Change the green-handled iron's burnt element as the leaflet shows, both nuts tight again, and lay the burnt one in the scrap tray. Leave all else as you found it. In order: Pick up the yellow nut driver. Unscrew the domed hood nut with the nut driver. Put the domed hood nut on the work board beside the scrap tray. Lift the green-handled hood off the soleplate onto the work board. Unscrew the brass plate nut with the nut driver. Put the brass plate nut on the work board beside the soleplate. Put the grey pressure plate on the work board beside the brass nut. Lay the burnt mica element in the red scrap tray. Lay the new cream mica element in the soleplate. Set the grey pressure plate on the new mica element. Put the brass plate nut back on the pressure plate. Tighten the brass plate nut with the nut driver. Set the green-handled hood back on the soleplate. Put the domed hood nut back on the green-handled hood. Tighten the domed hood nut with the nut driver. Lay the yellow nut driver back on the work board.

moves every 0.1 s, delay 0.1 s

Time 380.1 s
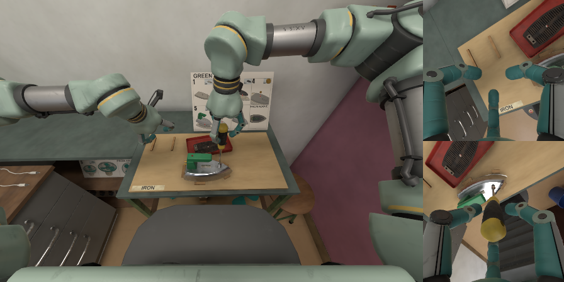C548 R507579328500600500559500419042t500471646i525515646m475514646e575516315 L449591345502588548600497501040t500528632i524486633m476486633e380537298

R501498499500435500500
R501499499500435500500
R501499499500435501500
R501499498500435501500
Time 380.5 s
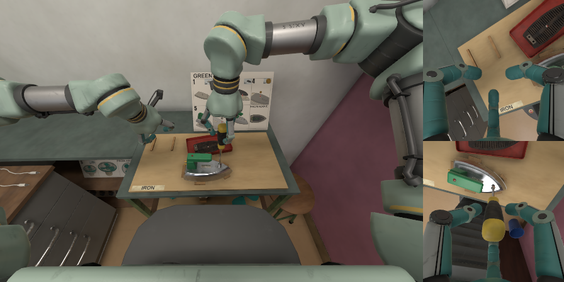C548 R507579329500600500599500489042t500471646i525515646m475514646e575514314 L449591345502588548600497501040t500528632i524486633m476486633e380537298

R501499498500435501500
R501499499500435500500
R501499499500435500500
R501498499500435500500
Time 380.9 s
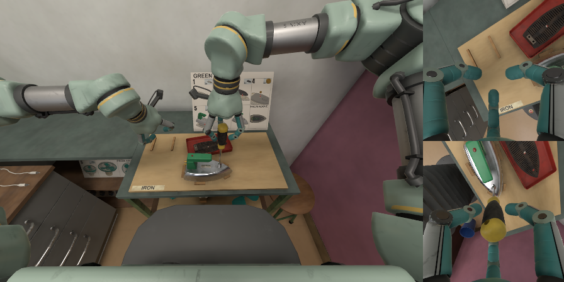C548 R507579328500600500575500566042t500471646i525515646m475514646e575513313 L449591345502588548600497501040t500528632i524486633m476486633e380537298

R501498499500435500500t500503500i497498500m502499500
R501499499500435500500t500511500i490494500m509495500
R501499499500439500500t500511500
R501500499500458501500t500507500i494496500
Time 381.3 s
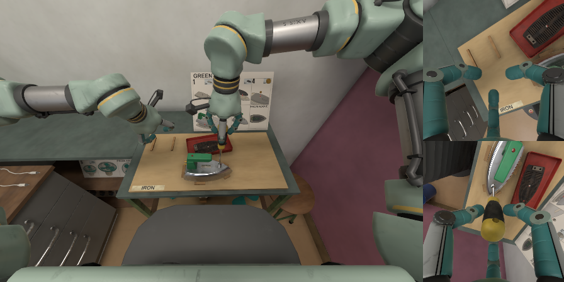C548 R507579329500600500502500600031t500477647i520512647m479512646e575512313 L449591345502588548600497501040t500528632i524486633m476486633e380537298

Rt500507496i490494494m510494495
R502502498500495500500t500518489i475485482m525486483
R501502498t500525484i468481474m533482475
R501501499t500520489i474486483m527486483
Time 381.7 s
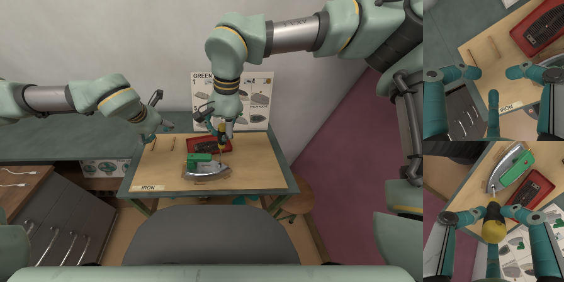C548 R507579328500600500475500597025t500480645i518509645m481510645e575512313 L449591345502588548600497501040t500528632i524486633m476486633e380537298

Rt500520489i473486482m528486482
Rt500523487i470484479m531484478
Rt500526484i466482474m535482474
Rt500527483i465482472m536481472
R501500499500504500500
R501500498500523500500
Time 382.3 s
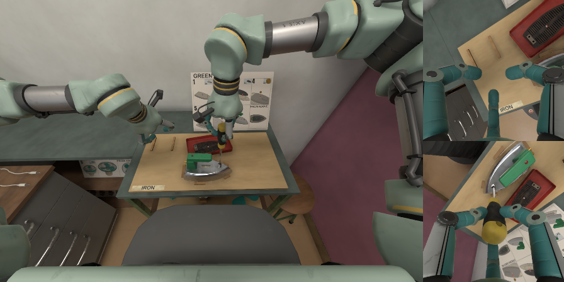C548 R507579329500600500475500597024t500481645i518509645m481510645e575512313 L449591345502588548600497501040t500528632i524486633m476486633e380537298

R501500498500545500500
R501500498500560500500
R501500499500565500500
R501500499500566500500
